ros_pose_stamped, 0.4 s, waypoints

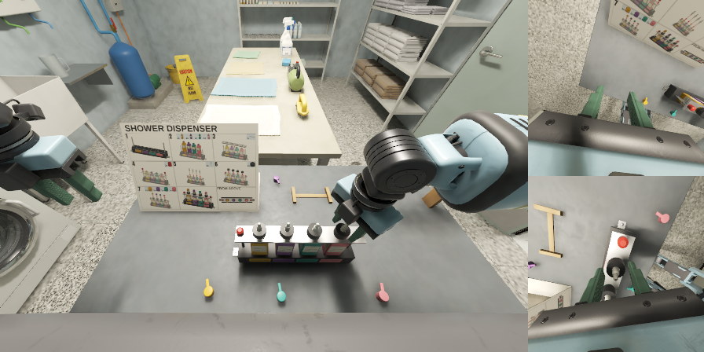R 366 -189 953, 1 -1 -100, -89 -46 0, 42. L 382 358 1054, 1 -1 -100, 15 -99 1, 42. Base. Head 0 48. Camera 182 0 1334, 67 0 -74, 0 -100 0
right_pose: {position: {x: 0.3662, y: -0.1890, z: 0.9529}, orientation: {x: 0.853, y: -0.521, z: 0.005, w: 0.002}}
right_gripper: {position: 0.0419}
left_pose: {position: {x: 0.3816, y: 0.3577, z: 1.0539}, orientation: {x: 0.997, y: 0.078, z: 0.005, w: 0.005}}
left_gripper: {position: 0.0423}
base: {forward: 0.0000, left: 0.0000, turn_left: 0.000}
head: {pan: -0.001, tilt: 0.838}

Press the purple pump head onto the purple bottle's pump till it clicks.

right_pose: {position: {x: 0.4247, y: -0.1751, z: 1.0061}, orientation: {x: 0.917, y: -0.398, z: 0.001, w: 0.000}}
right_gripper: {position: 0.0449}
left_pose: {position: {x: 0.3815, y: 0.3578, z: 1.0541}, orientation: {x: 0.997, y: 0.078, z: 0.005, w: 0.005}}
base: {forward: -0.0001, left: 0.0000, turn_left: 0.000}
